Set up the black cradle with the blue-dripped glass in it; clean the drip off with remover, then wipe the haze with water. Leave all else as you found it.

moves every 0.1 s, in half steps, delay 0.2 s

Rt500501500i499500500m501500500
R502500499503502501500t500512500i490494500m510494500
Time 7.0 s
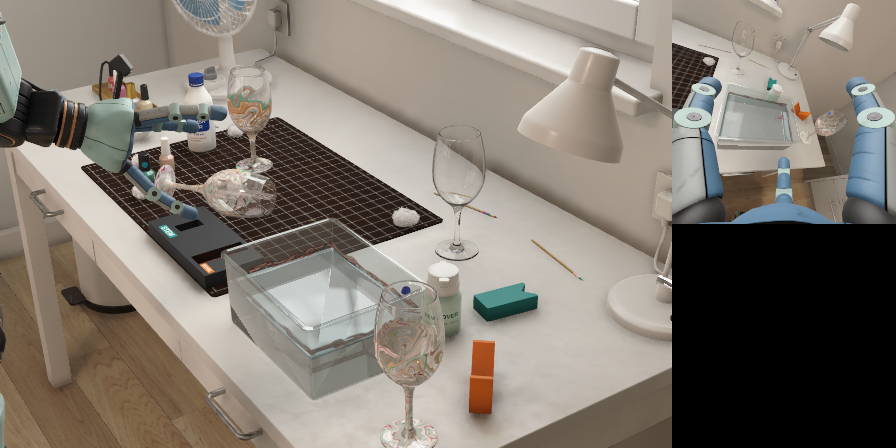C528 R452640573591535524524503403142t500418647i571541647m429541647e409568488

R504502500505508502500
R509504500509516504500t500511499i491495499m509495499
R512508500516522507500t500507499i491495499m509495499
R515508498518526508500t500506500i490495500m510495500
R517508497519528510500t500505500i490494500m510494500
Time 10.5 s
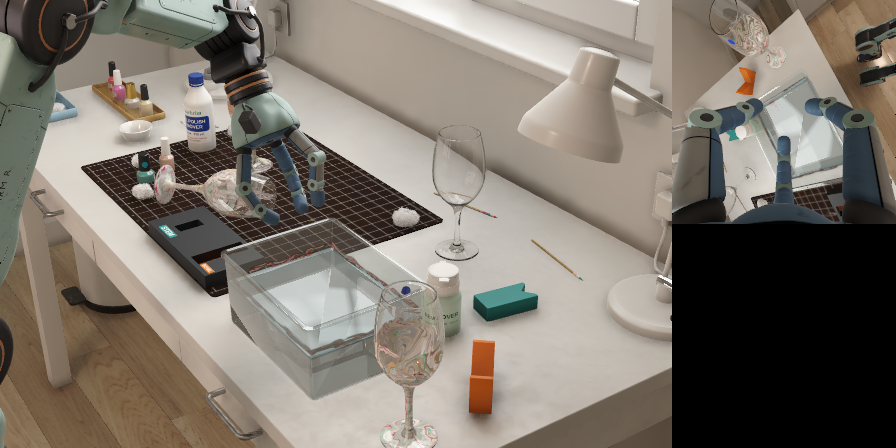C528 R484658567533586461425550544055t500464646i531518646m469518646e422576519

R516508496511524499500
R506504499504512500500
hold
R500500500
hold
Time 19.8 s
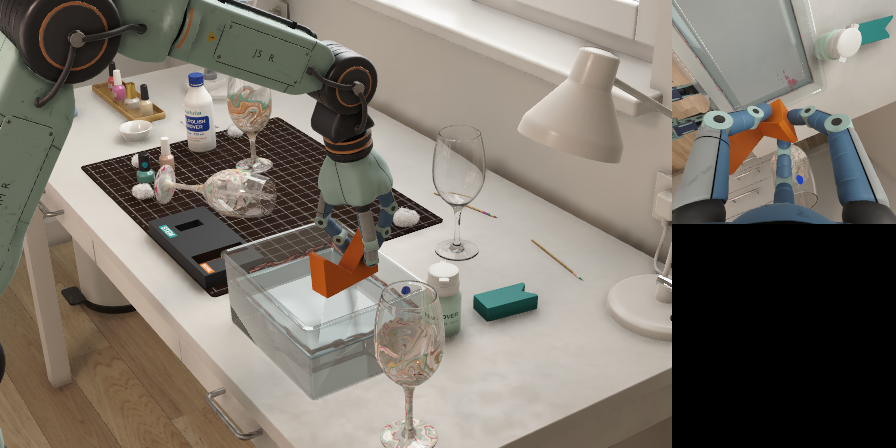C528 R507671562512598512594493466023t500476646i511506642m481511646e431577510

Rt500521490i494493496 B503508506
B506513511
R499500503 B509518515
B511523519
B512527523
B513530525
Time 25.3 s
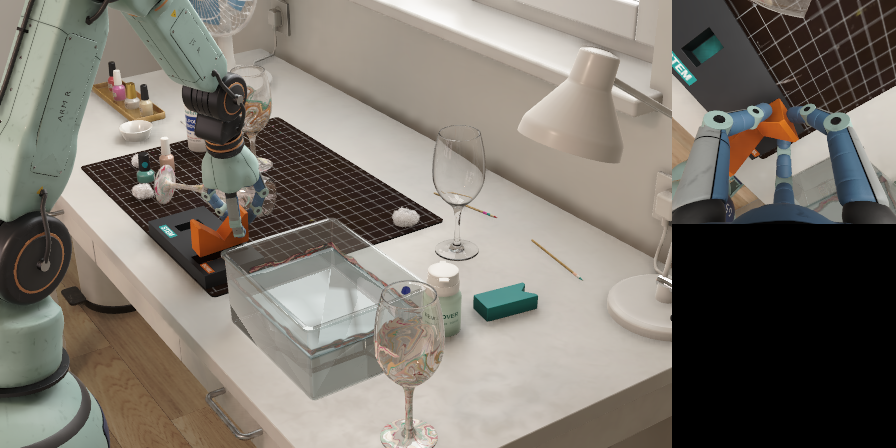C528 R456703644506597524588507452023t500476646i512505644m481511646e424577578

R498506497
R498502497
R499500494
R498500492
R499502494
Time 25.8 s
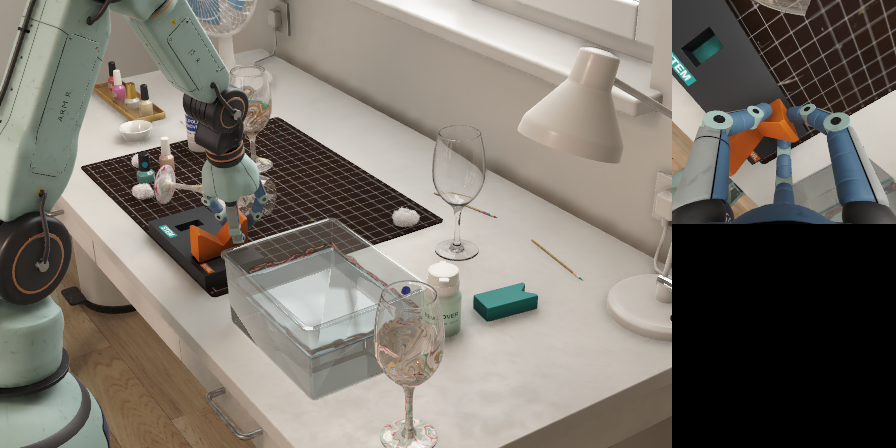C528 R456704643505596527587509452023t500476646i512505644m481511646e425577578

R499506498t499522489i496496497
R499508503493500499500
R499510507487500498500
R498510508485500497500
R498508508485500497500
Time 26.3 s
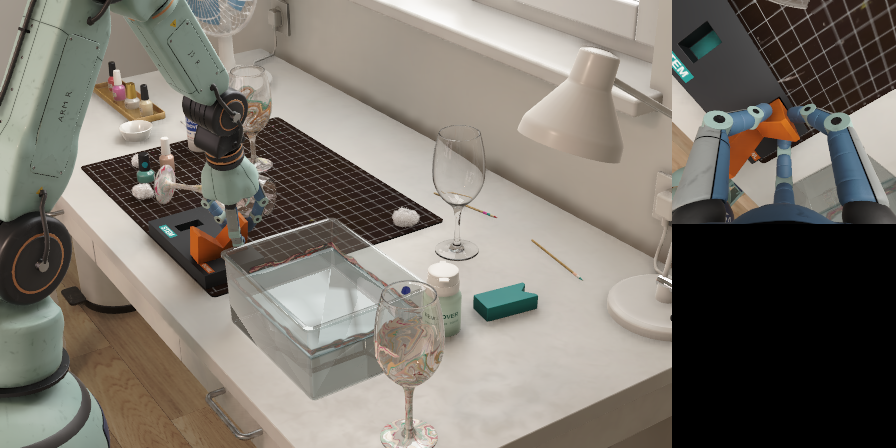C528 R456705642505597526587508452023t500476646i513505644m482511646e425577578

R499510507486500496500
R501512506492500498500
R500512504
R499512503499500498500
R499512503497500499500
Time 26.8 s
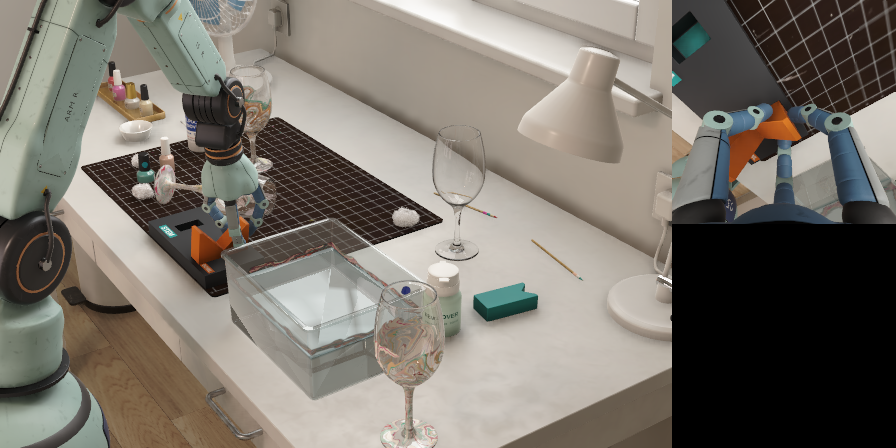C528 R456708644508599513587500451023t500476646i513506644m482511646e426580584

hold
R501504502
R501502502
hold
R500500500500500500500i495496498
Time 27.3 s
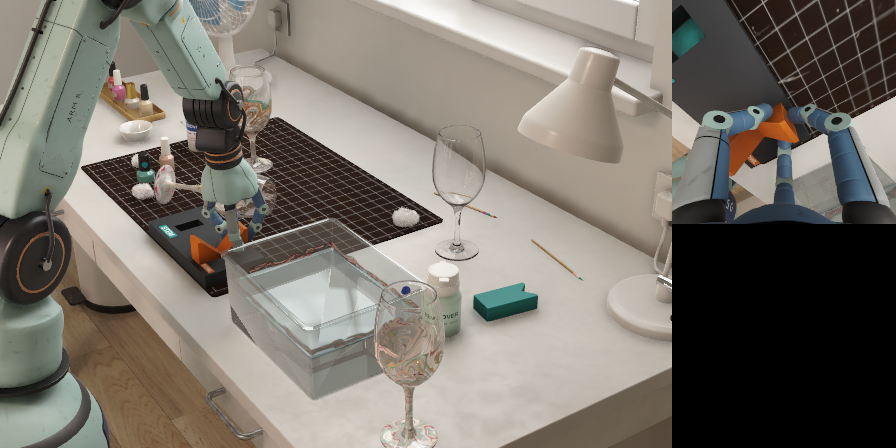C528 R455710644508599511587499451023t500476646i512505643m482511646e427581586

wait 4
R500500500
hold
hold
hold
Rt500514494i496498498m513487492
R501502502t500503499i499499500m503496499
R500502504502500499500t500498500i501501500m499501500
Rt500497500i503502500m497501500
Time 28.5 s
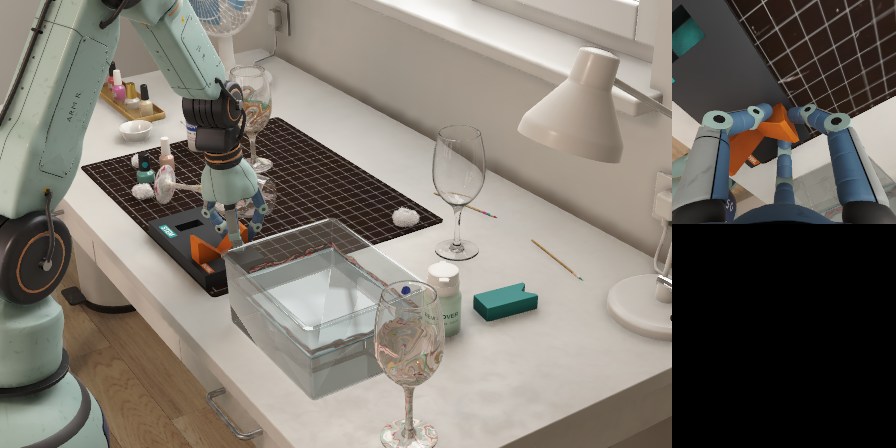C528 R455710644508599511587498451023t500476646i512506644m482512646e427581585

Rt500494500i509505501m494503500
Rt500490500i514509502m491504500
Rt500494500i513508502m490505500
Rt500498500i509506502m490504501
Rm491504501
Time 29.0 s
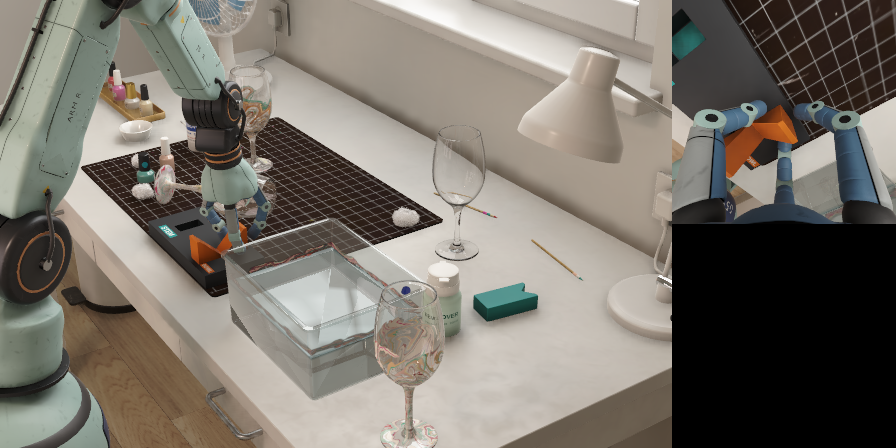C528 R455710644509599512587498451041t500467646i522512645m476515645e427581586

Ri502502501m493503502
hold
Ri501501500
Rm495502502
R499500498
R496486493498500501500m495501502
R493468488m496501502
R492446482m502499500
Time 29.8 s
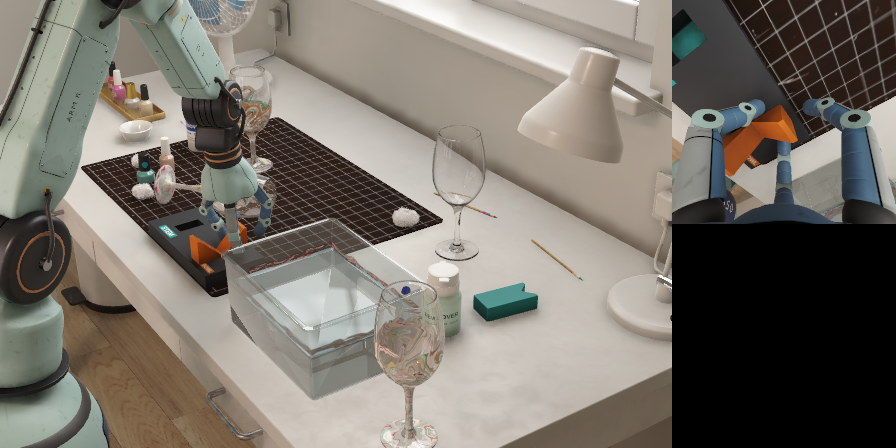C528 R455710644509599512587498451051t500467646i529517647m470518646e426581585

R499432473t500490500i508505500m496503499
R524432457503502496500i509505500
R549436445502504492500t500491500
R561440436502504492500
R565442436501504493500
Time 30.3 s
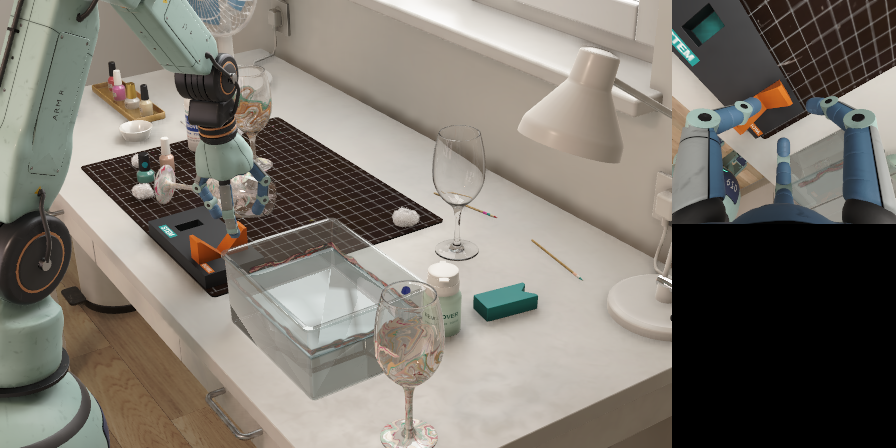C528 R456696637509599512587498451064t500460646i534520647m464520647e420574573

R569448439501502493500
R577454441501502490500
R584462446501504490500
R589470450501504490500
R594480455502504492500
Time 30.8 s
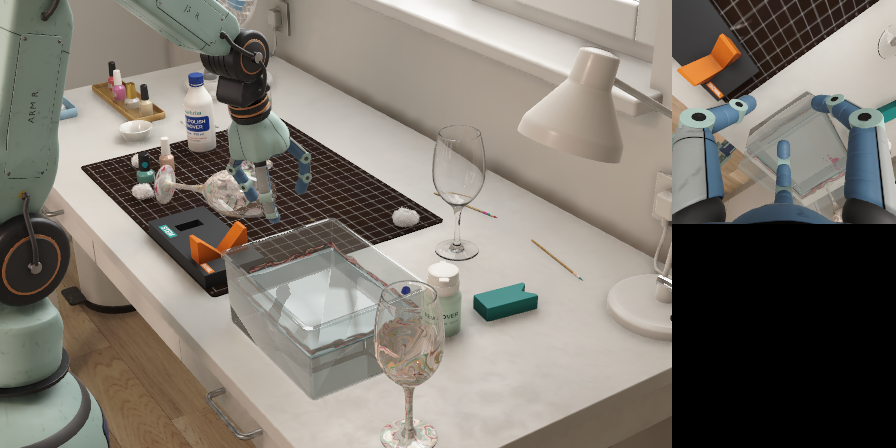C528 R475680621517597515586493449071t500456646i538522647m462521647e414569560

R596486458502502492500
R599492461501502490500
R602498466501504490500
R603504470501504490500
R603510475502502492500
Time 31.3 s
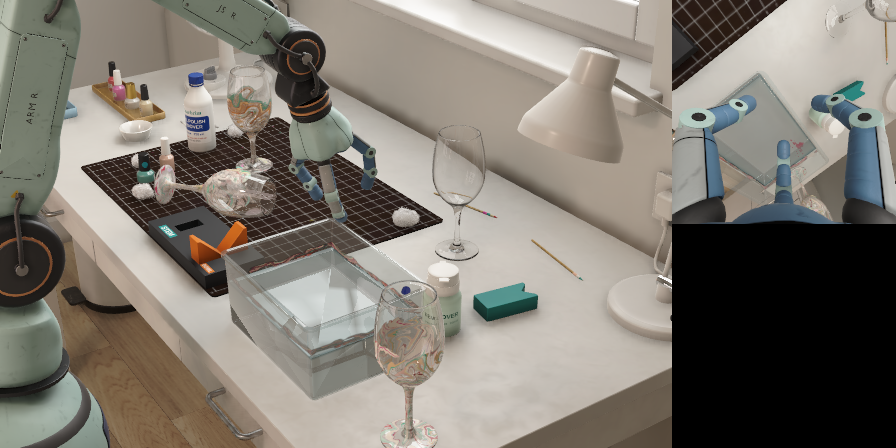C528 R501675609525595517583488446071t500456646i538522647m462521647e420571561

R605516478502502492500
R605522483501504490500
R602530489501504490500
R598538498503504489500
R596548504503504489500
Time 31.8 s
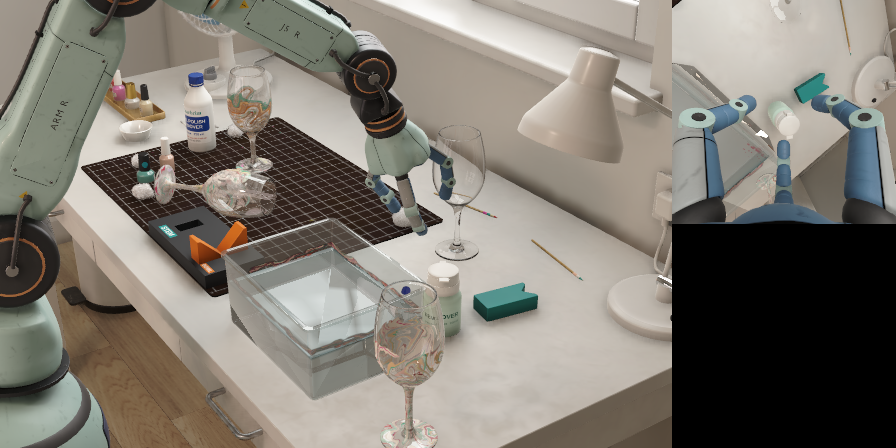C528 R530678602532593518581483443071t500456646i538522647m462521647e437579565

R591552511503502489500
R588556515504502491500
R583560518504504491500
R573566516502502492500
R556562515501502493500
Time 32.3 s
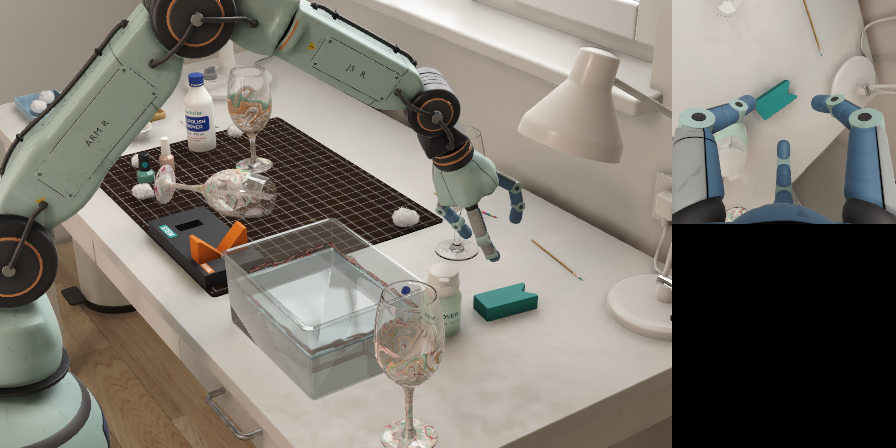C528 R556690603539590519578479441071t500456646i538522647m462521647e457594569

R534552511
R512536509501500497500
R503520505
hold
R499502503
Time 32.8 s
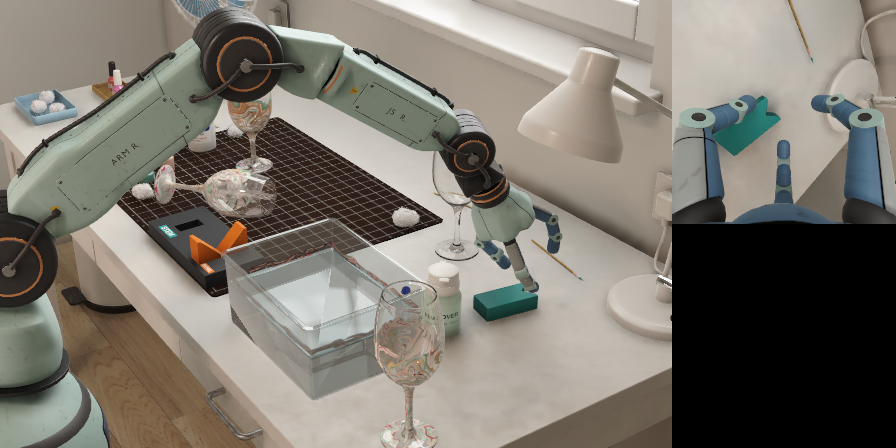C528 R569705606544588519576476439071t500456646i538522647m462521647e468608572

hold
hold
hold
R501512497502502499500
R501528497502504499500
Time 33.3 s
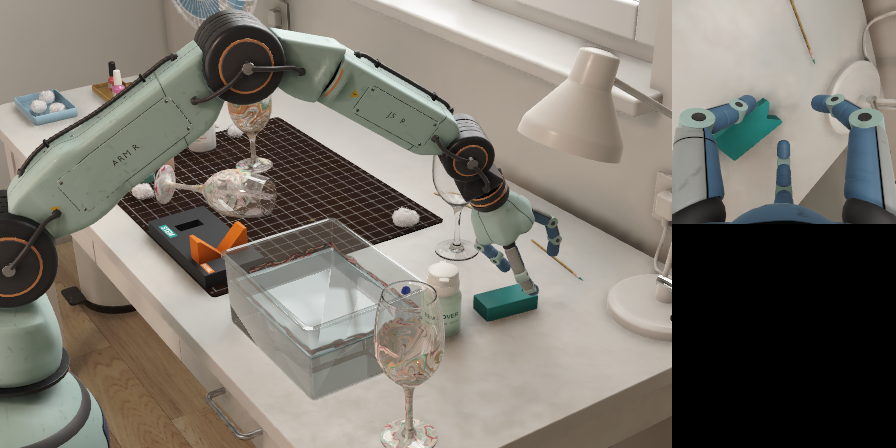C528 R569706606544588520576476439071t500456646i538522647m462521647e468608572

R503538498500504500500
R507540501
R508532502
R505526502
R503514501
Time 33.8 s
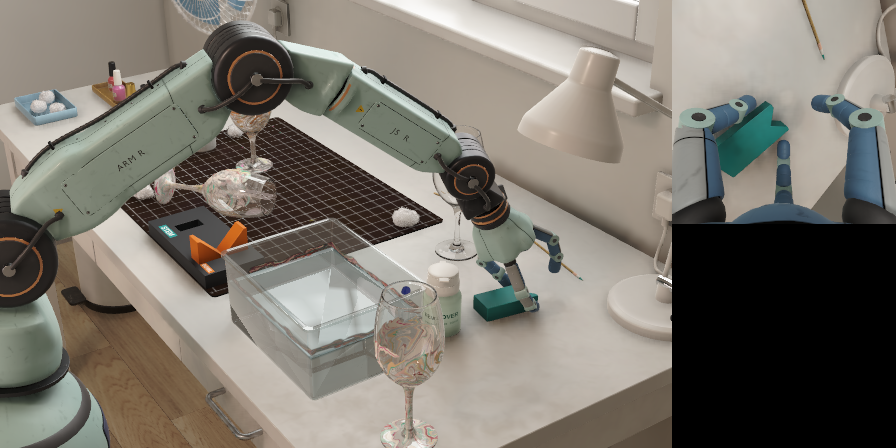C528 R570714606544588519574476437071t500456646i538522647m462521647e471612573

Rt500505500i495497500m505497500
Rt500511500i490494500m510494500
Ri490494500m510494500
Rt500511501i489494500m510494500
Rt500501501i490494500m510494500
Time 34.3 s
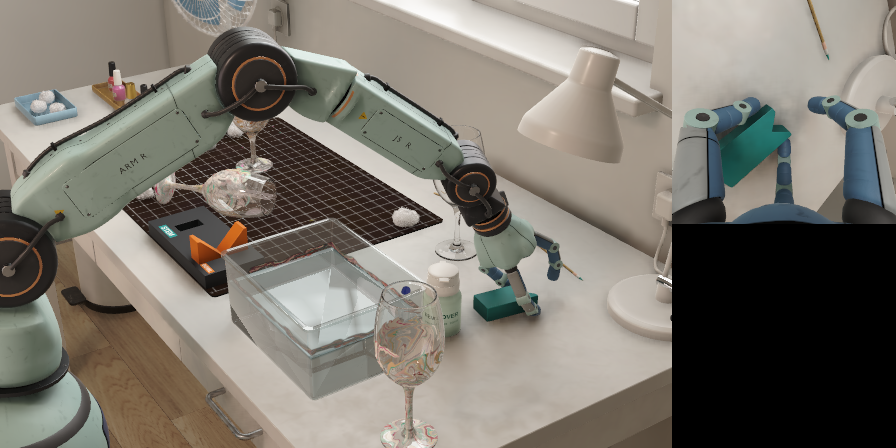C528 R571716606544588519574476437057t500464646i532518647m468519646e472614573

Rt500500499i498499499m503498499
Rt500500499
R500504500m500498498
Rm500497499
hold
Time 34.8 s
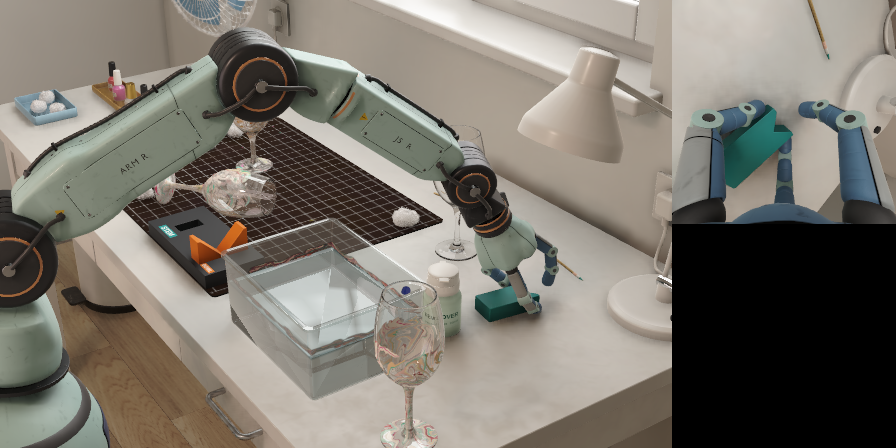C528 R571716606545587519574476437046t500467646i525514646m473517647e472614573

Rt500502500i499500500m503496499
R500502500
R498496501498500505500
R497488499495500512500
R495476496491500517500
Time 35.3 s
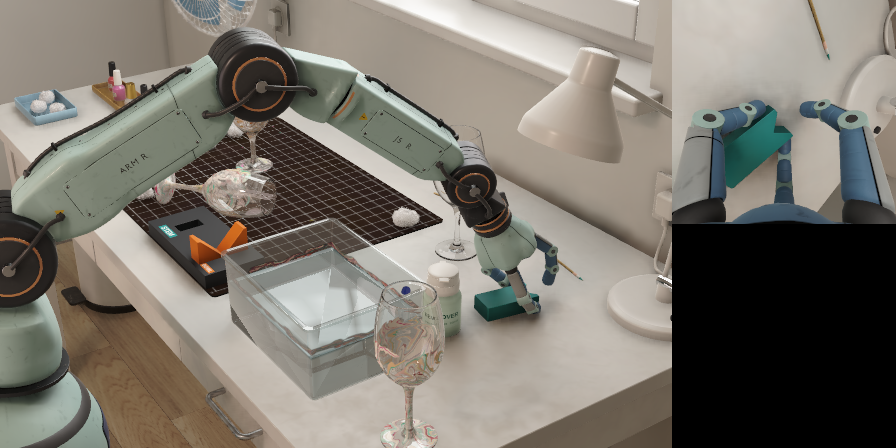C528 R571716606544588519574476437046t500468646i525515646m472517646e472614573

R491466496488502523500
R484460495487502530500
R476462493486500533500
R468468492486500533500
R466470496487502530500
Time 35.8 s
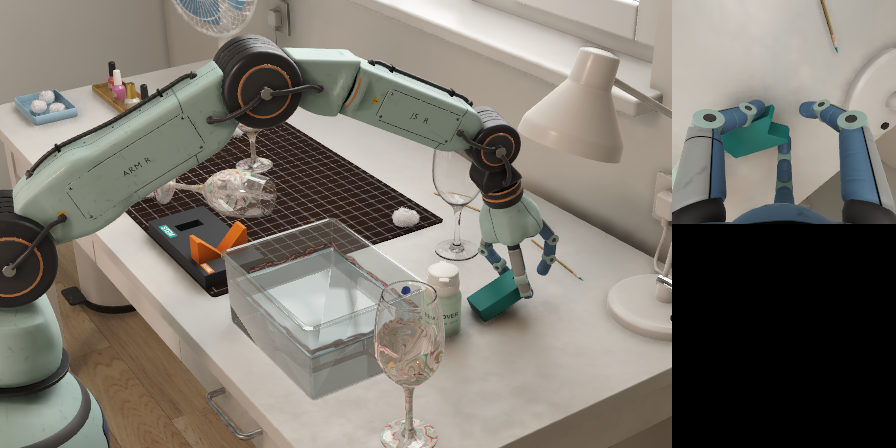C528 R567708605525596510578487439046t500467646i525514646m472517646e473617574

R470464503491502521500
R478454510495500512500
R486456512
R494464510499500503500
R498480505
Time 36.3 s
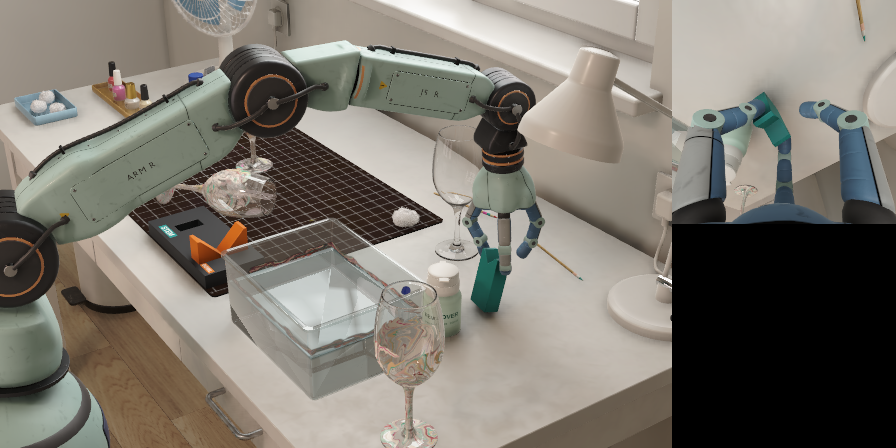C528 R559698605506600502580497439046t500467646i524514646m472517646e474621576

hold
Rm501496499
hold
hold
hold
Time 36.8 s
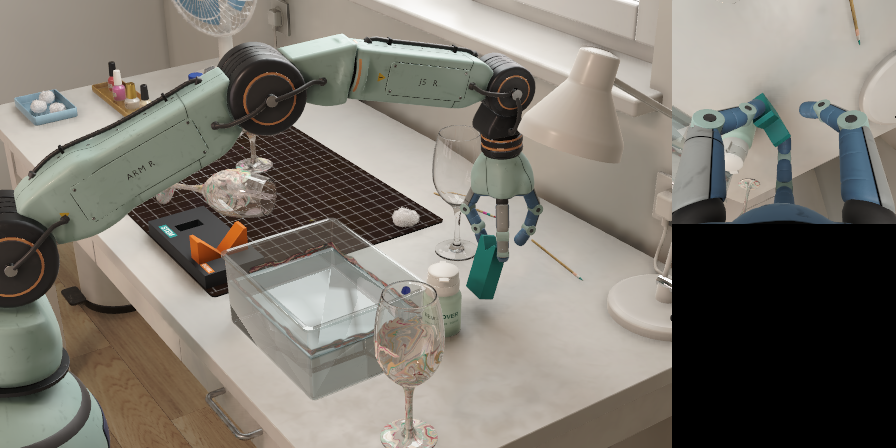C528 R559695606505600502580497439046t500467646i524514646m472516646e474620576

hold
R502500499
hold
hold
hold
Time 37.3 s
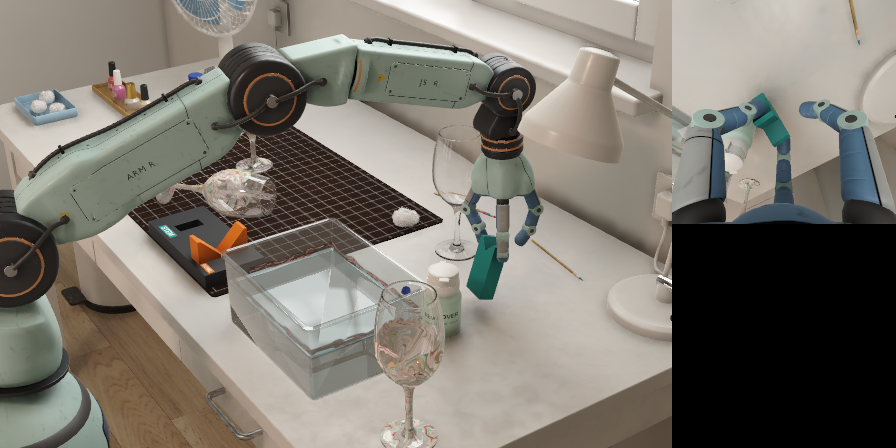C528 R559695606505600502580497439047t500467646i524514646m471516646e474621576

R493486508500496500500t500507498i494496498m509494497
R485468518502490499500t500514495i486492494m517489493
R473446529502484499500t500520493i479488490m524485489
R464430538503480501500i484491492
R459420546503476501500t500520493i490494495m519480490
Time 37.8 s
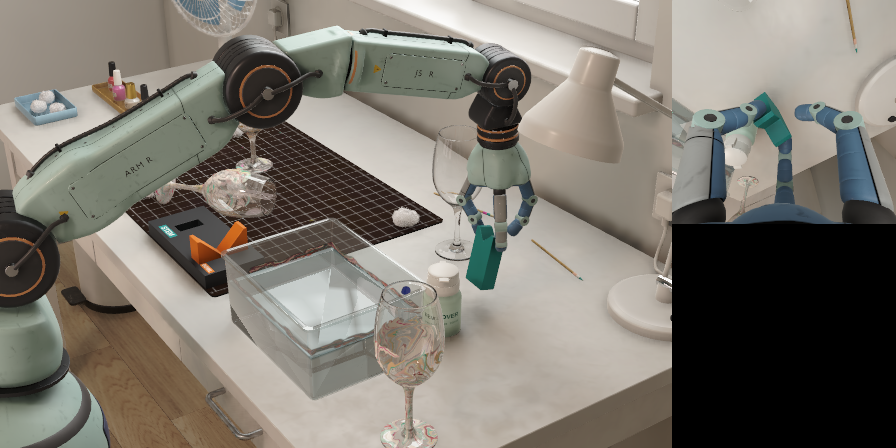C528 R557690609505600503582497444037t500469646i516510642m475518646e473618577

R457414549504474500500t500520492i497498499m514476490
R457414549504474500500m512475490
R456414548503474501500m512474490
R452418550503474501500t500519493m511473491
R448422550503472498500
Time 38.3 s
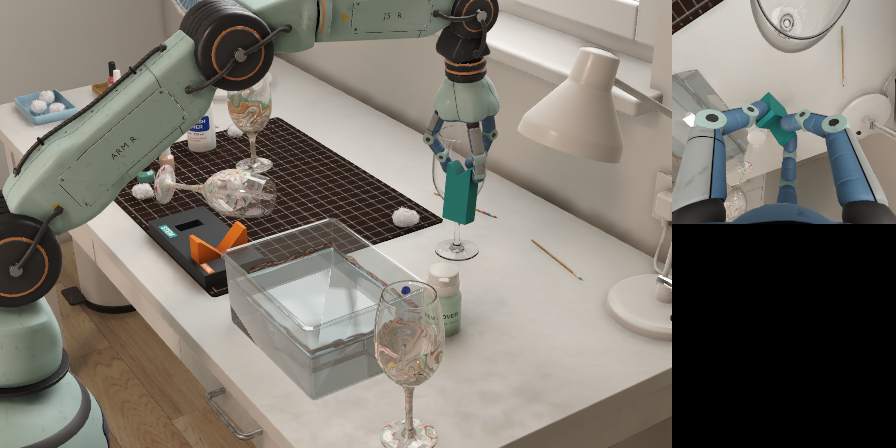C528 R545667622505600507593498464025t500470646i504502637m481521645e464606579

R440426552503472498500
R432432551504472500500
R427444550504470500500m514474488
R421452551504470500500
R415456552504470500500
